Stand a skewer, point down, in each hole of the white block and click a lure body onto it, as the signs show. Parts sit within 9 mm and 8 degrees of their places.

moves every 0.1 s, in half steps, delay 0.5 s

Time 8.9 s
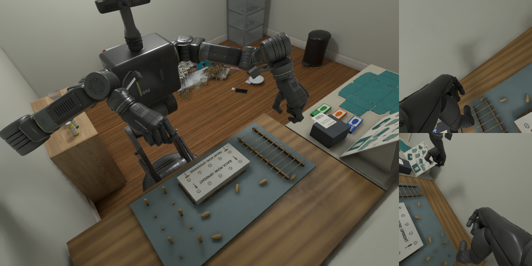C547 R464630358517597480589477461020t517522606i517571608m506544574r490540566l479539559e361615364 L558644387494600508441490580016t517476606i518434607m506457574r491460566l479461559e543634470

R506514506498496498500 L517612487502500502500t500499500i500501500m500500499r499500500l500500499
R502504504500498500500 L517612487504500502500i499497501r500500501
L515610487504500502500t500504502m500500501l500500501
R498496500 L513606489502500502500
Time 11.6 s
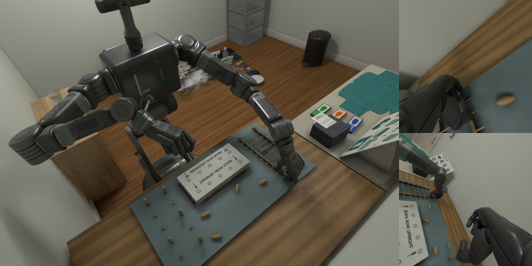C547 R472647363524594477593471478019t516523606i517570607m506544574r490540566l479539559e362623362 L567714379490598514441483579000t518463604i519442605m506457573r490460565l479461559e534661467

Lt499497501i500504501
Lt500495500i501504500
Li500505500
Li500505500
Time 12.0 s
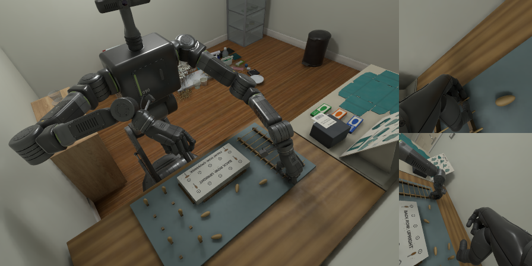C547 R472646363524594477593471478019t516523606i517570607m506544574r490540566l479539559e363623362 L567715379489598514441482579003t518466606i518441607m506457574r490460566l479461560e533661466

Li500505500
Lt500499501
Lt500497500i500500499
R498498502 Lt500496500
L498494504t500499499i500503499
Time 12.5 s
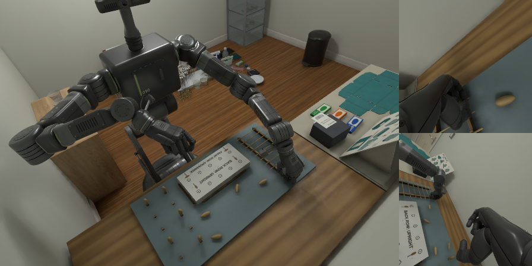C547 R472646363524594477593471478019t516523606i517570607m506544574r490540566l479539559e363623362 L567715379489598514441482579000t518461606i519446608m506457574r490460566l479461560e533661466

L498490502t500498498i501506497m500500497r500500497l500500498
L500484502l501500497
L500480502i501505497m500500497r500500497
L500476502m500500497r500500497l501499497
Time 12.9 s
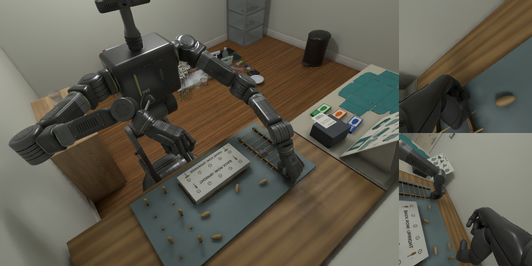C547 R472647363524594477593471478019t516523606i517570607m506544574r490540566l479539559e363623362 L567715379489598514441482579000t518460607i519447608m506457574r490460566l479461560e533661466

L498478502m500500497r500500497
L492472503496500504500m500500497r500500497l500500498
L484462501491500513500m500500497r500499497l500500498
L466452499484500521500
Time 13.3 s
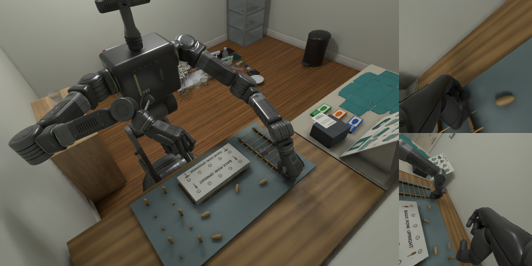C547 R472647363524594477593471478019t516523606i517570607m506544574r490540566l479539559e363623362 L567713379490598514441483579000t518461606i519448608m507457571r490460563l479461557e534660467

L448452498480500528500m500499498l500499498
L434454497476500530500
L429456495476500532500m500499498r499499499l500499499
L427456495476500532500e504522530
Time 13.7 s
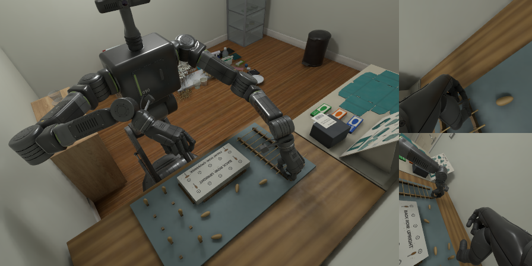C547 R472647363524594477593471478019t516523606i517570607m506544574r490540566l479539559e363623362 L565707379486598511442483579000t518461606i519448608m507457567r490460560l479460554e535659468

L427456495476498532500e502522528
L429456495474498532500
L429458495474500534500
L429460495474500534500
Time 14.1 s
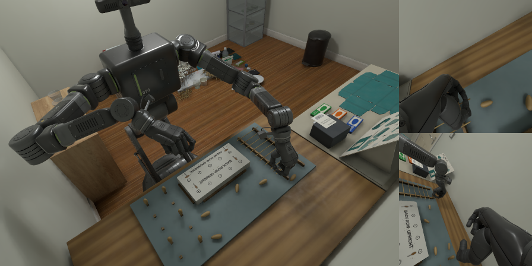C547 R472647363524594477593471478019t516523606i517570607m506544574r490540566l479539559e363623362 L553698377467594496445484582000t518461606i519448608m507456565r490459558l479459552e537663475

L427462493474500532500
L427464493476500532500
L429468495476500532500
L431470495474500532500
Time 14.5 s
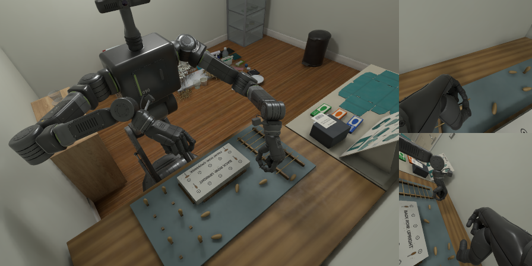C547 R472646363524594477593471478019t516523606i517570607m506544574r490540566l479539559e363623362 L538689375447583481447486584000t518461606i519448608m507455564r490458558l478459552e537668480

L429474493474500532500
L429474493474500532500
L429476493474500532500
L429476493474500532500
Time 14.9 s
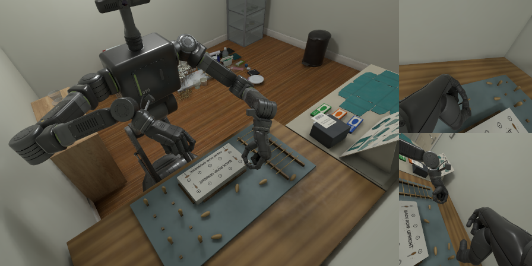C547 R472647363524594477593471478019t516523606i517570607m506544574r490540566l479539559e363623362 L523682373431565468450489586000t518461606i519448608m507455564r490458558l478459552e533676483

L429478493474500532500
L429478493476500532500
L427478493476500532500
L429484487476500532500
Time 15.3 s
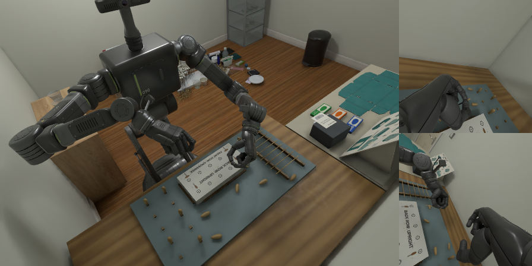C547 R472647363524594477593471478019t516523606i517570607m506544574r490540566l479539559e363623362 L508676371419541458452494587000t518461606i519448608m507455564r490458558l478459552e526685485

L432494477476500530500e437534487
L442504472480500526500e453522483
L454510473483498519500e469512484
L468510478487498515500e479506488
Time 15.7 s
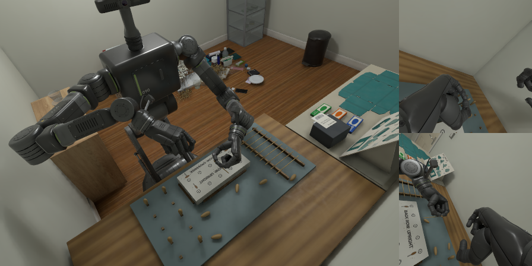C547 R472647363524594477593471478019t516523606i517570607m506544574r490540566l479539559e363623362 L494671369413515453453498588000t518461606i519448608m507455564r490458558l478459552e515694485

L479506488493500509500e489502491
L490502497496500504500t501496498i501504498r500499499e496500494
L498502500
L500502502
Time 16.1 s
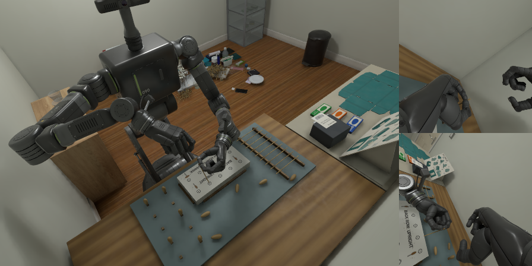C547 R472647363524594477593471478019t516523606i517570607m506544574r490540566l479539559e363623362 L481670364412493453452502588000t518461606i519448608m507455564r490458558l478459552e505700482

hold
L500498504
hold
hold
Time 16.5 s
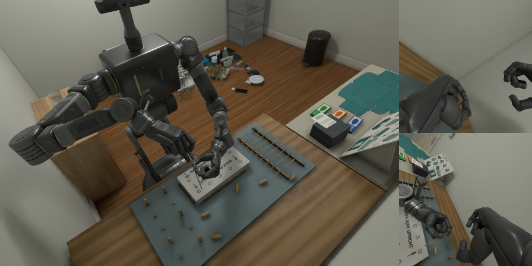C547 R472647363524594477593471478019t516523606i517570607m506544574r490540566l479539559e363623362 L479671362413487453452503588000t518461606i519448608m507455564r490458557l478459552e503700481

hold
hold
L502498504
hold
hold
L500498504
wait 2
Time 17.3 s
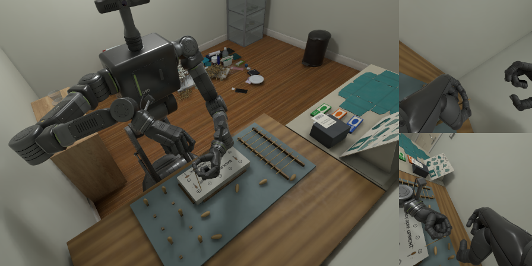C547 R472647363524594477593471478019t516523606i517570607m506544574r490540566l479539559e363623362 L479672362413487453452503588000t518461606i519448608m507455564r490458557l478459552e503700481

L490500507
L483504509e507500510
L481506511e511498511
L487504509e513498509
L492504507e504500506
L496504504
hold
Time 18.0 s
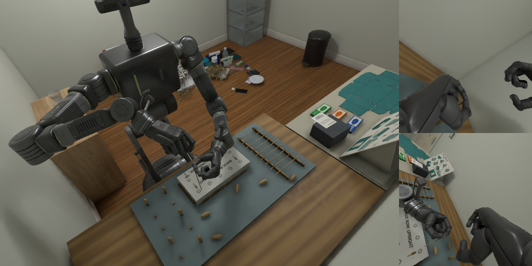C547 R472647363524594477593471478019t516523606i517570607m506544574r490540566l479539559e363623362 L478672362413487453452503588000t518461606i519448608m507455564r490458557l478459552e503700482

L500504502
L500508502
L502514504500500502500
L512520501503500510500
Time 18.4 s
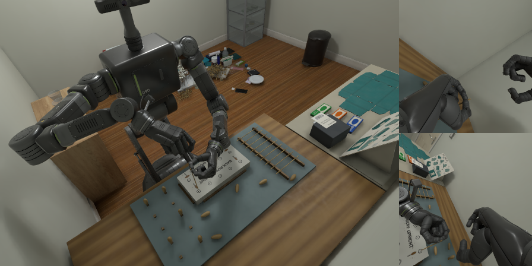C547 R472647363524594477593471478019t516523606i517570607m506544574r490540566l479539559e363623362 L475673363413487452452503588000t518461606i519448608m507455564r490458557l478459552e505700483

L522524498503500518500
L518526499503500516500
L508524501
L502514502
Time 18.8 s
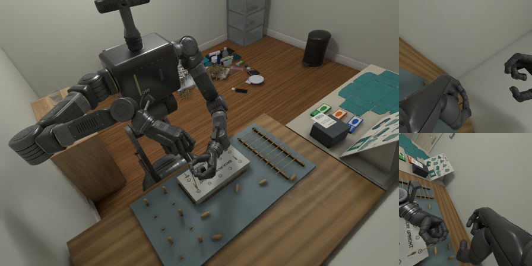C547 R472647363524594477593471478019t516523606i517570607m506544574r490540566l479539559e363623362 L475675363413487453452503588000t518461606i519448608m507455564r490458557l478459552e503701484

hold
hold
L500498504
hold
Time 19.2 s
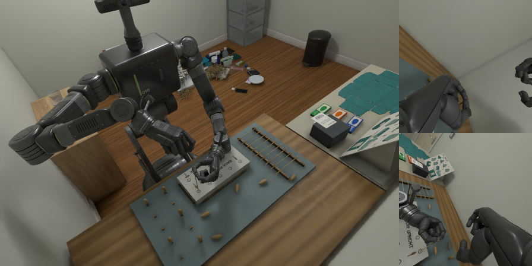C547 R472647363524594477593471478019t516523606i517570607m506544574r490540566l479539559e363623362 L478680363414480452452496588000t518461606i519448608m507455564r490458557l478459552e499703484

Lt500498499i500502499
L502498504t501500500i500501500
L504498504t500501500i500499500
L504498504t500502500i500498500
L517494513502500496500t500503500i500497500
L538486527507502489500t500508501i499491500m500501504r500500503l500502502
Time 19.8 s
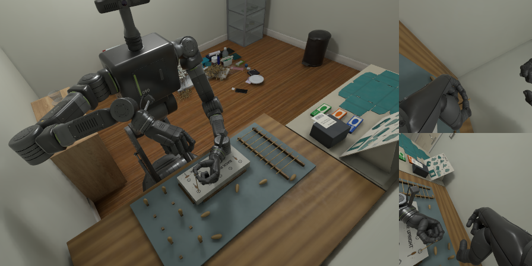C547 R472647363524594477593471478019t516523606i517570607m506544574r490540566l479539559e363623362 L478682363414480452452496588000t518461606i519448608m507455564r490458557l478459552e498703484

L563484539513502481500t499511500i498488499m500500506r500500504l501502503
L577490540518502475500t499507499m500500506r500501503l501502503
L581500534522502470500t500503499m500500506r500503504l501500505
L578506526524502468500r500502504l500500504
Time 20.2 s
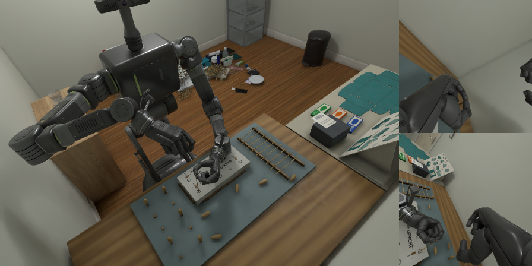C547 R472647363524594477593471478019t516523606i517570607m506544574r490540566l479539559e363623362 L479682363414480452452496588000t518462607i519447608m507455564r490458557l478459552e499703484

L574512523524502466500r500501504e578440518
L572514521524502466500e567440513
L572514521526502466500m499500501r500500502l500500501e557444508
L570512521526502466500
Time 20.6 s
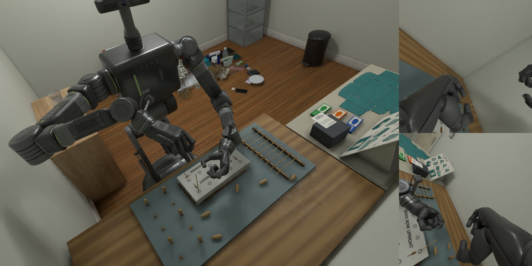C547 R472647363524594477593471478019t516523606i517570607m506544574r490540566l479539559e363623362 L491681370412497452452494588011t517472606i518435607m507456570r490458561l479461555e517695492

L572514521526502466500
L572514519524504466500
L569514517524504466500
L569514517526502466500
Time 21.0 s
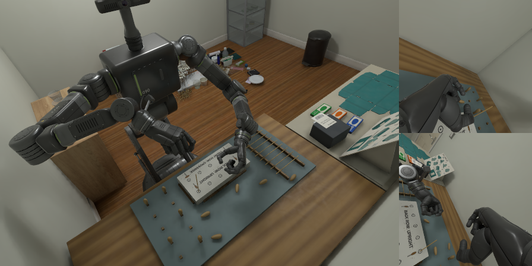C547 R472647363524594477593471478019t516523606i517570607m506544574r490540566l479539559e363623362 L507684374414526455452491587011t518472606i517434607m507456573r490460565l478461559e531684494

L570514519526502466500
L568514519524502466500
L568516519524502466500
L569516517524502466500
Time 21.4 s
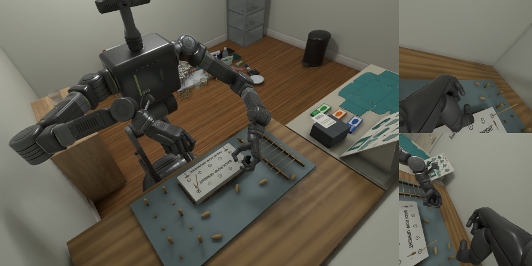C547 R472646363524594477593471478019t516523606i517570607m506544574r490540566l479539559e363623362 L522689378423552463451488586011t518472606i517434607m506456574r490460566l478461560e538674494

L569516517526502466500
L567516517525502464500
L567518517525502464500
L565518517524502466500
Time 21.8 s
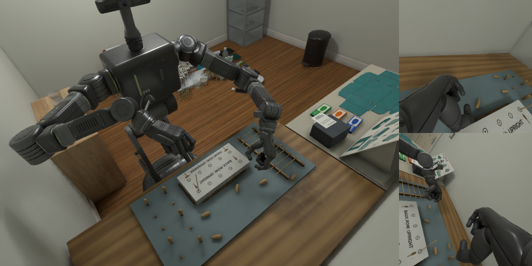C547 R472647363524594477593471478019t516523606i517570607m506544574r490540566l479539559e363623362 L537693382437574475449485584011t518472606i517434607m506456574r490460566l478461560e542666491

L565518517524502466500
L563522515524502466500e500474474
L551528512522502468500
L529536508516502475500
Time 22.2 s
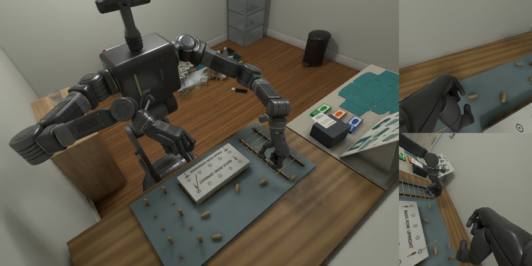C547 R472647363524594477593471478019t516523606i517570607m506544574r490540566l479539559e363623362 L552698386457590490446483582011t518472606i517434607m506456574r490460566l478461560e544660487

L508534503511502483500
L502524502507500491500
L500510502
hold
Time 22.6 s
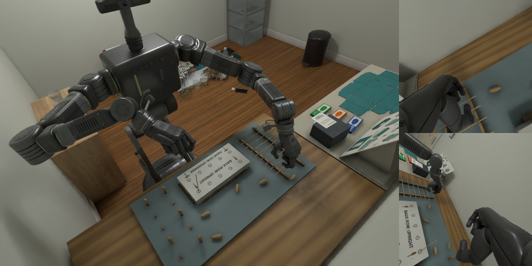C547 R472646363524594477593471478019t516523606i517570607m506544574r490540566l479539559e363623362 L566703389479597507443482580011t518472606i517434607m506456574r490460566l478461560e544655482

L498498502500500498500
hold
hold
hold
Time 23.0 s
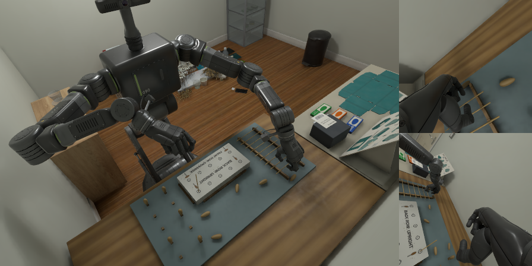C547 R472647363524594477593471478019t516523606i517570607m506544574r490540566l479539559e363623362 L569709390489598514442482579011t518472606i517434607m506456574r490460566l478461560e543656480

hold
L498498500
L498498498
hold
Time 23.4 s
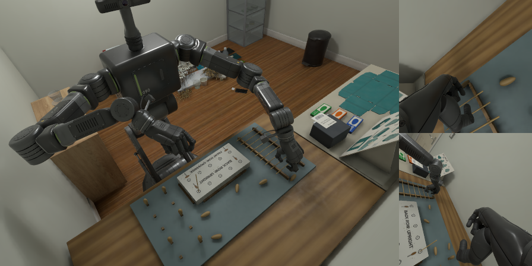C547 R472647363524594477593471478019t516523606i517570607m506544574r490540566l479539559e363623362 L569709390490598514441482579011t518472606i517434607m506456574r490460566l478461560e543656480

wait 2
L498512502t500498500i500502500
L500526502t500495500i501505500
L498532502
L500524502i501505500
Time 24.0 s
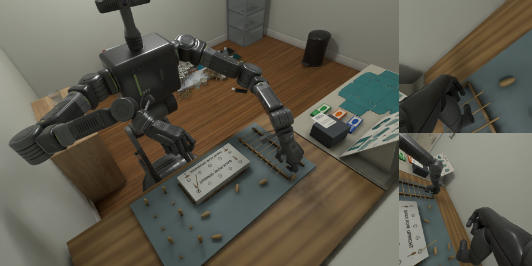C547 R472647363524594477593471478019t516523606i517570607m506544574r490540566l479539559e363623362 L569709390490598514441482579011t518472606i517434607m506456574r490460566l478461560e542656479

L498514502i500503500
Lt500499500
Lt500501500
Lt500500499i500503499m500500499r500500499l501500499
Lt500499500i500501500m501500500r500499500l501500500
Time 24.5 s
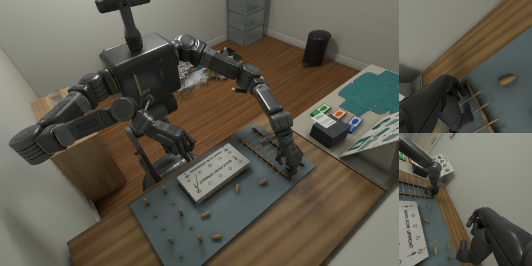C547 R472647363524594477593471478019t516523606i517570607m506544574r490540566l479539559e363623362 L569714390490598514442482579005t518467606i518438608m506456574r490460566l478461560e541659479

Lt500496500i501505500
Lt500496501m500500501
Li501505500
Lt500497500i500505500
hold
Lt500497500i500499500
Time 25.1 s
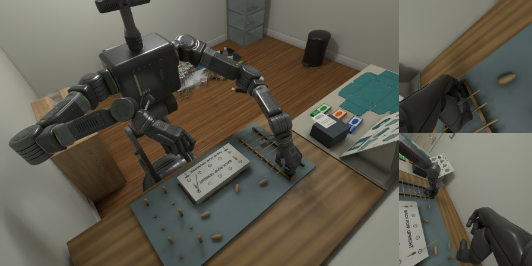C547 R472647363524594477593471478019t516523606i517570607m506544574r490540566l479539559e363623362 L569716390490598514441482579002t518466606i518442608m506457574r490460566l479461559e541659479

L498496502t500496500
L498494502t500500499i501503498
L500488502t500499498i501506497m500500498r500500498l500500498
L500482502t500499498m500500497r500500497
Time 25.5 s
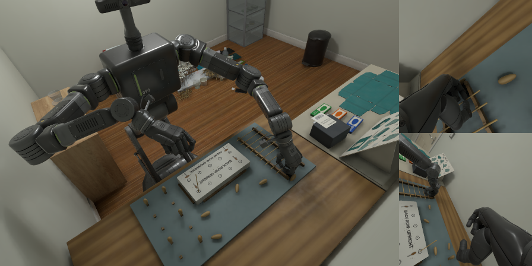C547 R472647363524594477593471478019t516523606i517570607m506544574r490540566l479539559e363623362 L569715390490598514441483579000t518462607i519447608m506457574r490459566l479461560e541659479

L492470503496500504500t500497498i500504498m500500497l501500497
L480458501491500513500m500500497r500500497
L460450501486500521500m500500497r500500497l501500497
L438448499480502530500m500500497
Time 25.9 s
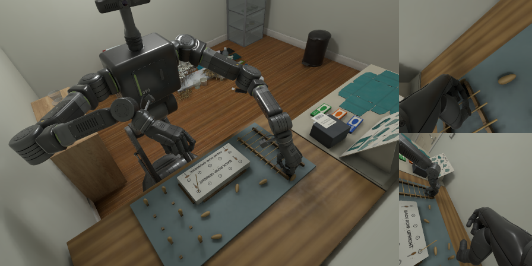C547 R472647363524594477593471478019t516523606i517570607m506544574r490540566l479539559e363623362 L569715390490598514441482579000t518460606i519447608m506457574r490459566l479461560e541659479

L424450498478502532500m500500497r500500497l500500498e510504531
L417450496478502534500
L417450496478502534500m500500497r500499498l500499498
L415450496476502534500
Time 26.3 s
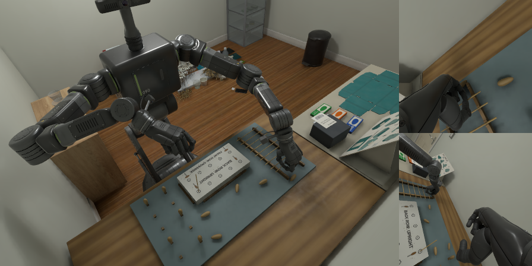C547 R472647363524594477593471478019t516523606i517570607m506544574r490540566l479539559e363623362 L566709390484598510442482580000t517461606i519448608m506456570r490460562l479461556e543658482

L417452496476502534500
L418454498476502534500m500499499r500499499l500499499
L417458496476502534500
L417462496478502534500
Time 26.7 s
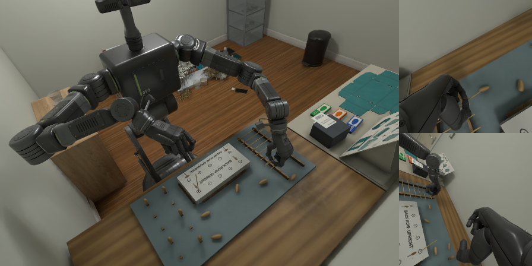C547 R472647363524594477593471478019t516523606i517570607m506544574r490540566l479539559e363623362 L550699388463593497447482583000t517461606i519448608m506456567r490460559l479461554e544659489

L417468496479502536500
L417474496477502536500
L419480496476502534500e481538515
L419484496476502534500e479540514
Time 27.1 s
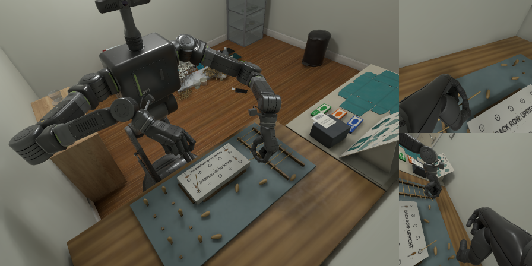C547 R472647363524594477593471478019t516523606i517570607m506544574r490540566l479539559e363623362 L533689387443580483452485586000t517461606i519448608m506456565r490458558l479459552e544664494

L417486496476502534500
L417490496478502534500
L419488494478502532500
L419490494476502532500
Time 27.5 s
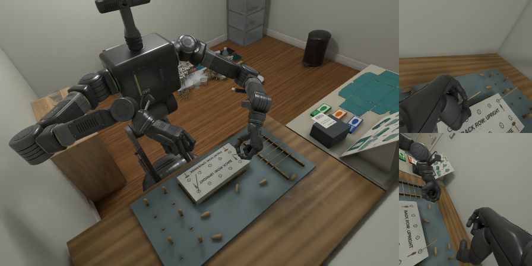C547 R472647363524594477593471478019t516523606i517570607m506544574r490540566l479539559e363623362 L516682385426561472456487589000t517461606i519448608m506455565r490458558l478459552e540671497

L417490494476502534500
L419492494476500534500
L421494488478500532500
L426504479480502530500
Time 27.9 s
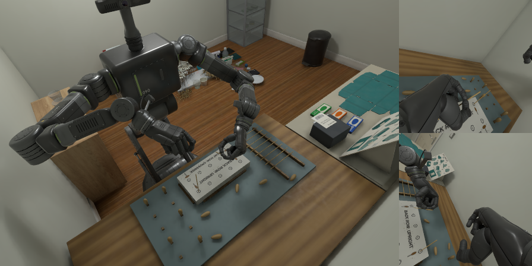C547 R472647363524594477593471478019t516523606i517570607m506544574r490540566l479539559e363623362 L499679384414538466460492591000t517461606i519448608m506455565r490458558l479459552e534681499

L438508473482502527500
L450512472484500523500
L466508478489500515500
L479506488493500509500
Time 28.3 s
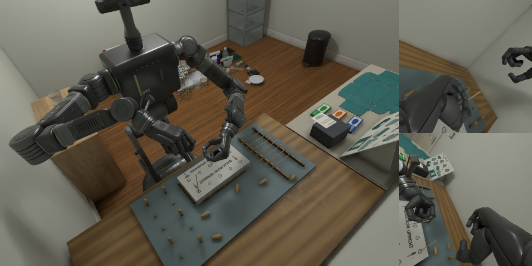C547 R472647363524594477593471478019t516523606i517570607m506544574r490540566l479539559e363623362 L483677382408511462462498592000t517461606i519448608m506455565r490458558l479459552e523693498

L492502495496500504500
L498504500
hold
hold
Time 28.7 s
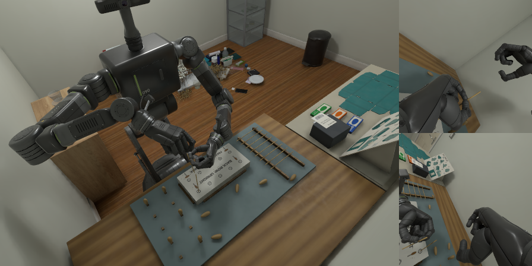C547 R472647363524594477593471478019t516523606i517570607m506544574r490540566l479539559e363623362 L471678377407490463463502593000t517461606i519448608m506455565r490458558l479459552e507702492

hold
hold
hold
L500500504
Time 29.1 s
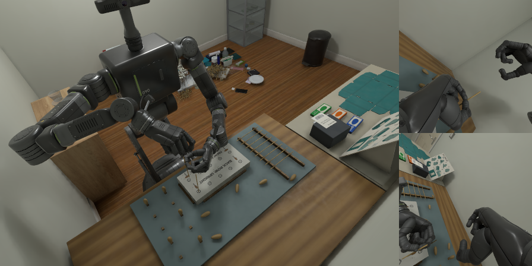C547 R472647363524594477593471478019t516523606i517570607m506544574r490540566l479539559e363623362 L469679375408487464463503593000t517461606i519448608m506455565r490458558l479459552e504703491

L502500504
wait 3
L494504502
L488512503
L490512503
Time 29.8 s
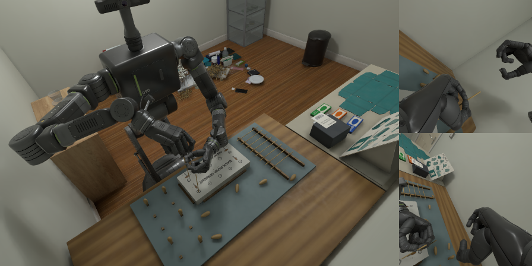C547 R472647363524594477593471478019t516523606i517570607m506544574r490540566l479539559e363623362 L469679375408487464463503593000t517461606i519448608m506455565r490458558l479459552e504703492

L496506502
L500502502
L500504502
L500508502
L502512504
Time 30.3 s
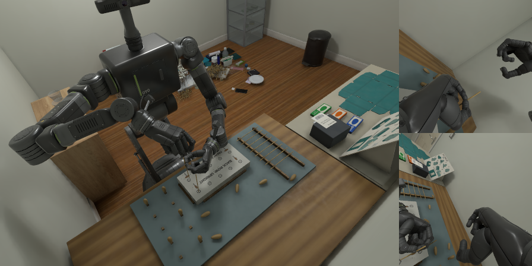C547 R472647363524594477593471478019t516523606i517570607m506544574r490540566l479539559e363623362 L468681375408487464463503593000t517461606i519448608m506455565r490458558l479459552e502704492

L503520508499500492500
L505524510499500484500
L503526508501500482500
L502522506505500484500
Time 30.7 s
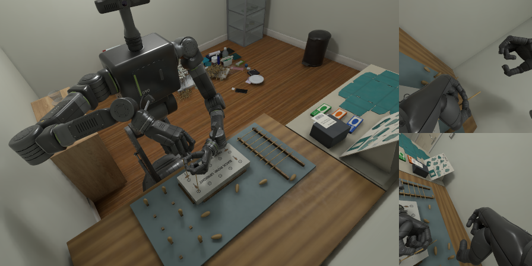C547 R472647363524594477593471478019t516523606i517570607m506544574r490540566l479539559e363623362 L467682375408487464463503593000t517461606i519448608m506455565r490458558l479459552e501704492

L500512504503500490500
hold
L500500502500502498500
hold
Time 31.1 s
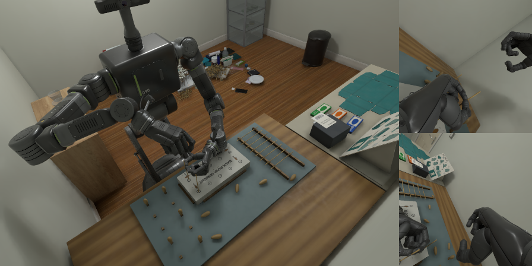C547 R472647363524594477593471478019t516523606i517570607m506544574r490540566l479539559e363623362 L468687376407493464463506593000t517461606i519448608m506455565r490458558l479459552e502705493

hold
L500498502
Lt500498499i500502499
L502498502t500501500i500501500
